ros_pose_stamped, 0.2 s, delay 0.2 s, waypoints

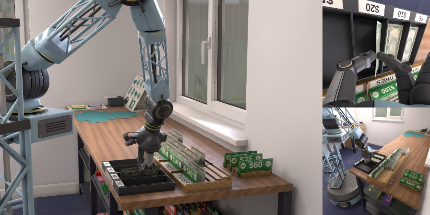R 436 -199 62, 15 40 -90, 53 74 42, 0, tips 0 -12 175, 30 125 157, 0 10 178, -30 125 157. Base. Camera -820 -1223 539, 79 59 -15, 60 -80 0
pose: {position: {x: 0.4363, y: -0.1986, z: 0.0620}, orientation: {x: 0.289, y: 0.931, z: 0.221, w: 0.013}}
gripper: {position: 0.0000}
thumb: {thumb_x: 0.0000, thumb_y: -0.0120, thumb_z: 0.1751}
index: {index_x: 0.0303, index_y: 0.1245, index_z: 0.1572}
middle: {middle_x: 0.0000, middle_y: 0.0103, middle_z: 0.1775}
ring: {ring_x: -0.0303, ring_y: 0.1249, ring_z: 0.1567}
base: {forward: 0.0000, left: 0.0000, turn_left: 0.000}

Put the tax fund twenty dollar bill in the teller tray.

pose: {position: {x: 0.4335, y: -0.2037, z: 0.0749}, orientation: {x: 0.289, y: 0.931, z: 0.220, w: 0.013}}
gripper: {position: 0.0153}
thumb: {thumb_x: 0.0000, thumb_y: -0.0200, thumb_z: 0.1761}
index: {index_x: 0.0303, index_y: 0.1243, index_z: 0.1579}
middle: {middle_x: 0.0000, middle_y: 0.0183, middle_z: 0.1785}
base: {forward: 0.0003, left: 0.0000, turn_left: -0.001}
